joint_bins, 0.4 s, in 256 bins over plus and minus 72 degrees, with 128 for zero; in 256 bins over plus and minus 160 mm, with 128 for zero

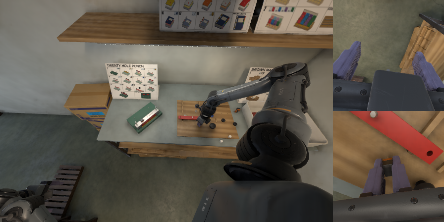R joints 78 99 -126 114 -44 -16 -68, 201 -510 37, 0 0 -100, -25 -97 0, 18. L joints 34 6 -3 74 19 -109 16, 604 303 151, 0 0 -100, 58 -82 0, 94. Torso joints 574. Base. Camera 200 -57 813, 30 -44 -85, -82 -57 0

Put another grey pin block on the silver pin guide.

129 131 132 131 123 128 128 0 128 128 128 128 128 128 128 255 128 128 128 128
